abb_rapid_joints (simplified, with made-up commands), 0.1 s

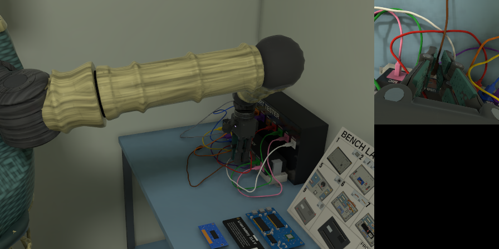R joints 104 49 48 92 101 59 -106, 780 -373 64, -1 1 -100, 61 79 0, 12. Torso joints 777. Base. Camera -471 -927 862, 76 47 -45, 53 -85 2
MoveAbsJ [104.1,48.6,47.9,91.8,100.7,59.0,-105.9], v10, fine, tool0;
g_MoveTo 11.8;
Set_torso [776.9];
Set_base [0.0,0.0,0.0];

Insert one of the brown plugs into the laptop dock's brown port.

MoveAbsJ [103.8,48.3,48.1,90.7,100.9,59.0,-106.7], v80, fine, tool0;
g_MoveTo 0.0;
Set_base [0.1,0.0,0.0];
